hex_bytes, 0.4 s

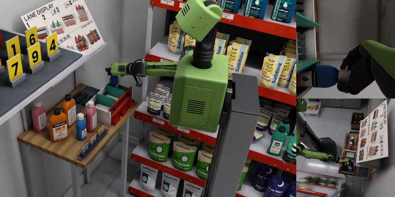R -114 1076 1736, -25 60 76, -97 -19 -17, 27, tips 15 24 124, 24 65 125, 6 68 125, -10 43 55. Base. Camera 2125, 4 58 81, 100 -7 0

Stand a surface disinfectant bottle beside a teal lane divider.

7FE8008078008008009A17FE79D80780286980680185E8088007F9814800800800
